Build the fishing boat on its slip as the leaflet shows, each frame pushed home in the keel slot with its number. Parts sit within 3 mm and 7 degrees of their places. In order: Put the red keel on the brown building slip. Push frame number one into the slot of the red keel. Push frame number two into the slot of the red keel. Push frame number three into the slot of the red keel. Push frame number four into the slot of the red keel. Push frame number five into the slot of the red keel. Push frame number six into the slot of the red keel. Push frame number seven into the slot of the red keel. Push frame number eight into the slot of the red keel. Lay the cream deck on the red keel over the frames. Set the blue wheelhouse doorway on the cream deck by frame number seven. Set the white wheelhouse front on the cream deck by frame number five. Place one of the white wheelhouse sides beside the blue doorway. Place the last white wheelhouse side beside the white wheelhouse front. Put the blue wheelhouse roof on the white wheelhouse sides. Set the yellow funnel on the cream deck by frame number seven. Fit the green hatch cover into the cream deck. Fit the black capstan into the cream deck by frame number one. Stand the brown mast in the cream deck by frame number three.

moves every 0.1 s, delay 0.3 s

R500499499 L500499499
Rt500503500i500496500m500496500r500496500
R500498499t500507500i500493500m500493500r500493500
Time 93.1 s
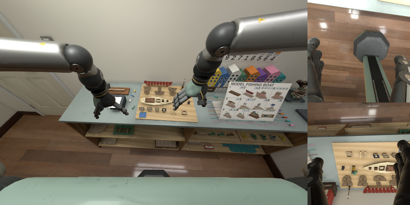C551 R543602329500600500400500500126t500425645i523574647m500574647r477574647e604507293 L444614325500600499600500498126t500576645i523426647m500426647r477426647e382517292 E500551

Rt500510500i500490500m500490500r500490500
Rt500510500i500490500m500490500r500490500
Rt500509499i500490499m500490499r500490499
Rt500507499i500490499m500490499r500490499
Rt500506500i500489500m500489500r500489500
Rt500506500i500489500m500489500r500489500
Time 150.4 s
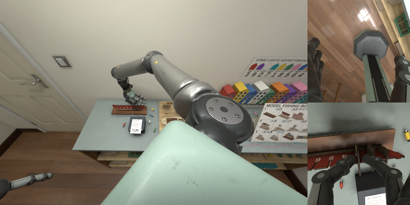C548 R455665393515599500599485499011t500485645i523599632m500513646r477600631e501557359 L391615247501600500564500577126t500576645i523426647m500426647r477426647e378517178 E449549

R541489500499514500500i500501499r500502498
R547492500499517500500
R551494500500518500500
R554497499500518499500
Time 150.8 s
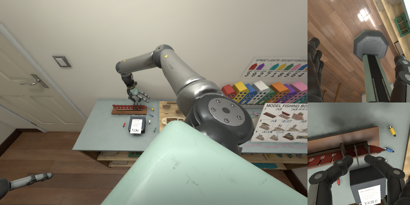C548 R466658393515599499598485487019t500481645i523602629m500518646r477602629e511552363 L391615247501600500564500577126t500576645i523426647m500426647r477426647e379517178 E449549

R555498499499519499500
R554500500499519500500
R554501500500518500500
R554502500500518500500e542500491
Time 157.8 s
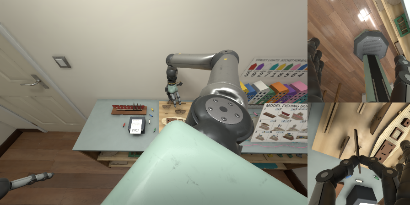C548 R531652392510599486554483418000t500492644i523578645m500506646r477577645e575554354 L390615248500600500564500577126t500576645i523426647m500426647r477426647e378517179 E449549

R445494495500482501500e451484514
R446496495500481500500e448488512
R447496495500481500500e446489508
R446498494500481501500e446488505
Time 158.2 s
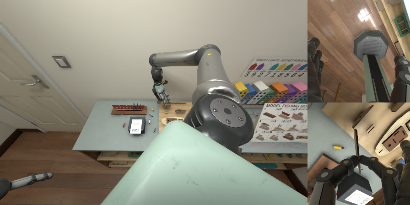C548 R507650390513599489575483436000t500492644i523578645m500506646r477577645e558552361 L390615248500600500564500577126t500576645i523426647m500426647r477426647e378517179 E449549

R447499495501482501500 Le499503501
R447500495501482500500
R447501494500483500500
R448502495500484501500
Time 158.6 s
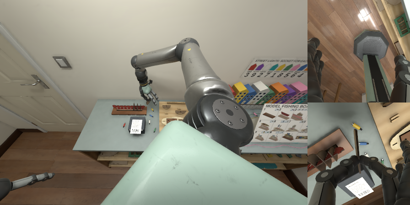C548 R484651388515599493590483460000t500492644i523578645m500506646r477577645e536547365 L391616248500600500564500577126t500576645i523426647m500426647r477426647e378518179 E449549

R453505496500485501500e447502487
R460506498501487500500e452503486
R467507498501490500500
R478507499500493500500
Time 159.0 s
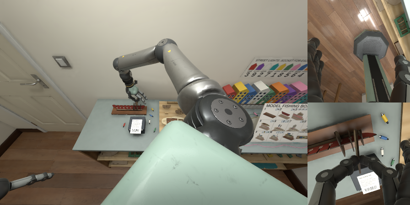C548 R461651387516599497597483484000t500492644i523578645m500506646r477577645e514547363 L391615247500600500564500577126t500576645i523426647m500426647r477426647e378518179 E449549

R487504500500496501500
R496502500
R500500499
hold
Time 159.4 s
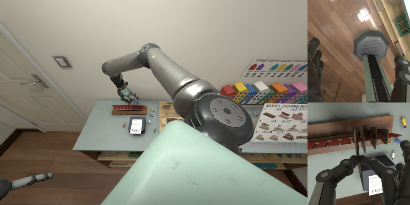C548 R449654386517599499598483497000t500492644i523578645m500506646r477577645e497549358 L391615247501600500564500577126t500576645i523426647m500426647r477426647e378518179 E449549

hold
hold
hold
R502499500
hold
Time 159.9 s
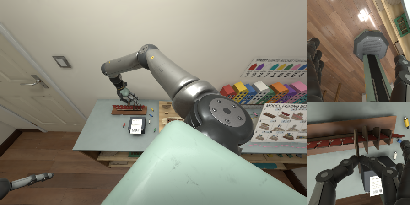C548 R447655386516599499599484498000t500492644i523578645m500506646r477577645e495550357 L391615247500600500564500577126t500576645i523426647m500426647r477426647e378518179 E449549

R502500500
hold
hold
hold
R501503498501499501500
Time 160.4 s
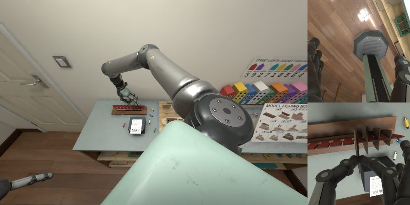C548 R448655387516599499599484498000t500492644i523578645m500506646r477577645e496550357 L391615247501600500564500577126t500576645i523426647m500426647r477426647e378518179 E449549

R501508498
R502513499
R501516499
R501519499
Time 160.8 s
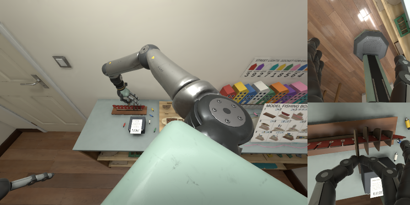C548 R448657386516599500599484499000t500492644i523578645m500506646r477577645e496550357 L391615247501600500564500577126t500576645i523426647m500426647r477426647e378518179 E449549

R501521498
R501519499
R501515499t500515493m500475486
R501507499t500505498m500491496
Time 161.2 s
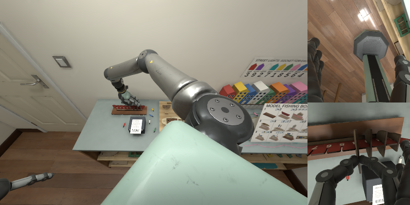C548 R448665386516599500599484499000t500492644i523578645m500506646r477577645e495555357 L391615247501600500564500577126t500576645i523426647m500426647r477426647e378518179 E449549

Rt500499500m500500501
R501499499m500501500
hold
Rt500499500m500500499
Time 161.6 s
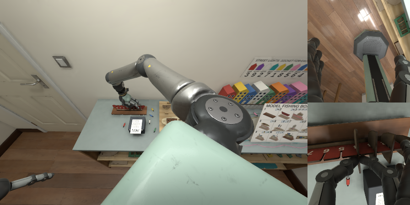C548 R448670386516599500599484499000t500492644i523578645m500507646r477577645e493559355 L391615247500600500564500577126t500576645i523426647m500426647r477426647e378518179 E449549

Rt500497500m500502499
Rt500495499m500503499
hold
Rt500498500i500509495m500503500r500509495
R501498499t500498501i500514492m500502501r500514492
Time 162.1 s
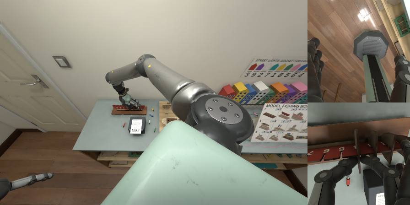C548 R448670386515599500599485499003t500489644i523578645m500510646r477577645e493559355 L391615247501600500564500577126t500576645i523426647m500426647r477426647e378518179 E449549

R501495499i500514492m500502501r500514492
R502490499i500513491r500516490
R502484499t500499501i500511492r500512492
R502480499500501500500t500498500i500509493m500502500r500509493
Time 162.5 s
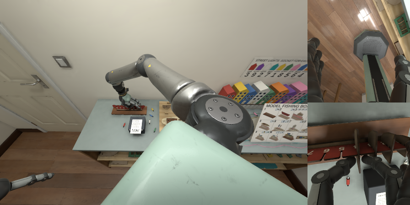C548 R448670386515599500599485499009t500486644i523587640m500513646r477587640e493559355 L391615247501600500564500577126t500576645i523426647m500426647r477426647e378518179 E449549

R506481499500504500500t500495500m500505500
R513484498500507500500t500496500i500504497m500504500
R522487498500512500500r500502498
R528489498500515500500r500503497
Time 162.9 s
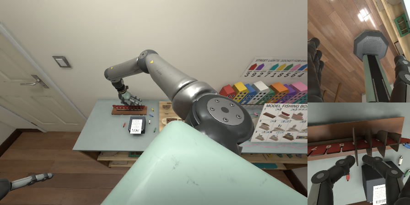C548 R448663386515599500599485498012t500484645i523600631m500514646r477601631e495555357 L391615247501600500564500577126t500576645i523426647m500426647r477426647e378518179 E449549

R533492499500517500500
R538495498499518500500
R542497497499518500500
R546498497499519500500
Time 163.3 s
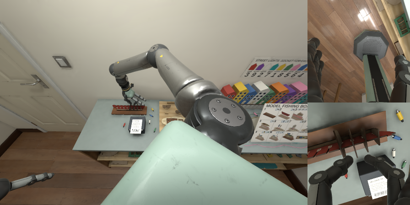C548 R456658386515599498597485482019t500481645i523603629m500518646r477600631e506551361 L391615247501600500564500577126t500576645i523426647m500426647r477426647e378518179 E449549

R548499497500519500500
R550501497500519499500
R551503497499518499500
R553504497499518500500
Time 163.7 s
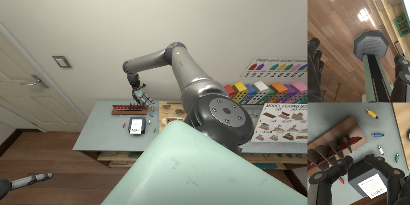C548 R476657385513599493587485453019t500481645i523603629m500518646r477600631e524551365 L391615247501600500564500577126t500576645i523426647m500426647r477426647e378518178 E449549

R554504497500518500500
R555505496500519500500
R554505496500519500500
R553506496500519499500
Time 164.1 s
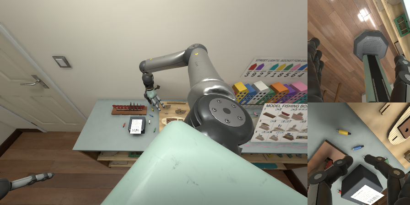C548 R496658384512599489573484433019t500481645i523603629m500518646r477600631e546552364 L391615247501600500564500577126t500576645i523426647m500426647r477426647e378518179 E449549

R550506497500518499500
R548506497499518500500
R545505497499518500500
R543505497500519500500
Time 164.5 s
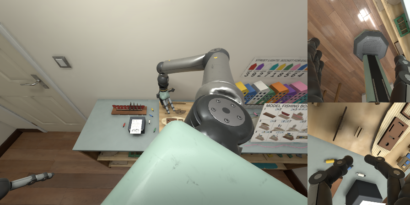C548 R522661383508599486547484413019t500481645i523603629m500518646r477600631e567554358 L390615248500600500564500577126t500576645i523426647m500426647r477426647e377518179 E449549

R538505497500518500500
R534504497500517499500
R528503498500515499500
R522502498500512500500e511504489
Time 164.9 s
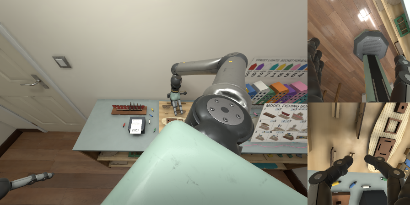C548 R541664383504599484521484404019t500481645i523603629m500518646r477600631e582555350 L390615248500600500564500577126t500576645i523426647m500426647r477426647e377518179 E449549

R516502498500509500500
R509501498501506500500
R504500498
hold
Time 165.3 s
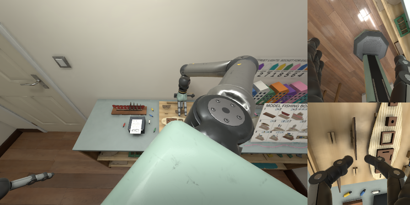C548 R552665382501599483501483401019t500481645i523603629m500518646r477600631e589556344 L390615248501600500564500577126t500576645i523426647m500426647r477426647e377518179 E449549

hold
hold
hold
hold
